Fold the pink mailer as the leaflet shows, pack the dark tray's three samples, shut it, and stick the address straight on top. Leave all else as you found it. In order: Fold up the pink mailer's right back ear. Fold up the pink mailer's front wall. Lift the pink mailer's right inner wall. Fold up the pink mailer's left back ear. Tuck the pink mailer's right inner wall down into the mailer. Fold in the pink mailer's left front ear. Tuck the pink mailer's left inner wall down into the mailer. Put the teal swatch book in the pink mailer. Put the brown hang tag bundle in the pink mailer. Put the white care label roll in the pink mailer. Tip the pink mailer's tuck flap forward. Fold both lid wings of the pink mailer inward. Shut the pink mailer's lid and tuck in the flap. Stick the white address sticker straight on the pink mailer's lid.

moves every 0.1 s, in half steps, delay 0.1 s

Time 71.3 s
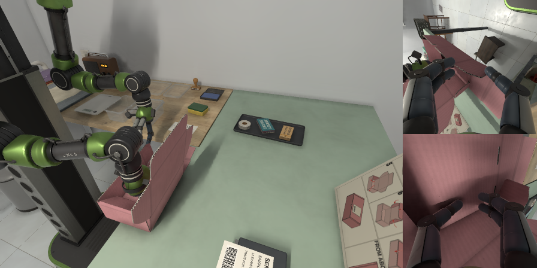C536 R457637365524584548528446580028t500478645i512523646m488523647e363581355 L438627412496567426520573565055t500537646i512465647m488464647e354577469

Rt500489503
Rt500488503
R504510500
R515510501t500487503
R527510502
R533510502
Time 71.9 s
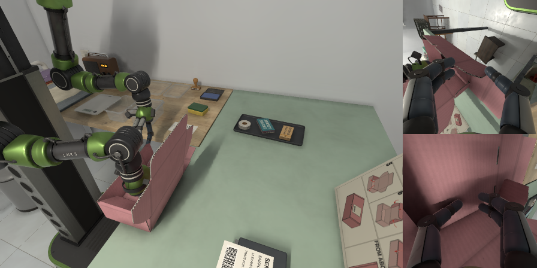C536 R458637365523584548529446579028t500478645i512523646m488523647e365581355 L437627412496567426521573565055t500537646i512465647m488464647e354577469

R531510503t500487502
Rt500487502
R515496511t500486502
R514474525t500486502i500501500m500501500
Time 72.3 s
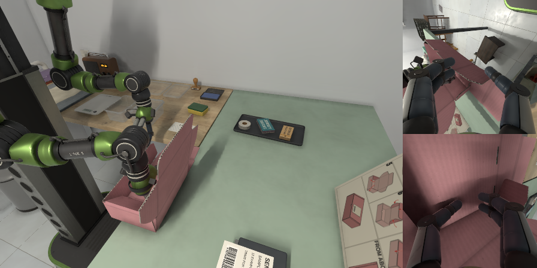C536 R462637365523584548529447579030t500476645i512523646m488523647e368580355 L438627412496567426521573565055t500537646i512465647m488464647e354577469

R509448529497502497500t500477501i500509500m500509500
R500426522489502494500t500472498i500518500m500517500 L500498500t500499500i500501500m500501500
R490410513482504492500t500474496i500519500m500519500 L504472499502500499500t500491500i500510500m500509500
R482404505477504492500t500492498 L510432494506502500500t500488500i500512500m500512500
